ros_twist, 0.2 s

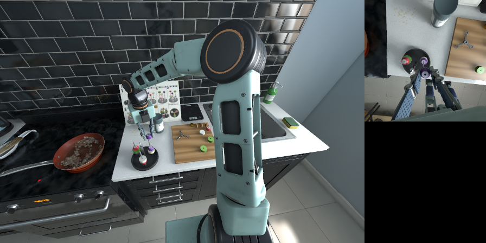R 460 231 186, 1 0 -100, 38 -93 0, 28. Base. Camera 3 123 670, 74 -11 -67, -14 -99 0

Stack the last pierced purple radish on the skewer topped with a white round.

twist: {linear: {x: -0.147, y: 0.149, z: -0.004}, angular: {x: 0.00, y: 0.00, z: 0.00}}
gripper: {position: 0.024}
cmd_vel: {linear: {x: 0.000, y: 0.000}, angular: {z: 0.00}}
